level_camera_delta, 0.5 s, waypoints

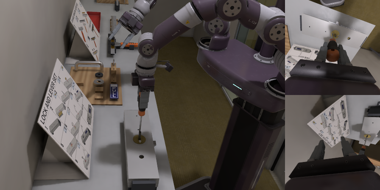R -62 540 1182, -53 66 -53, 82 55 -13, 52. L 54 634 893, 0 100 0, 19 -1 -98, 33. Base. Camera 879, 5 56 83, 100 -8 0

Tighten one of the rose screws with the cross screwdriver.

R500500500 L499503499500637500490
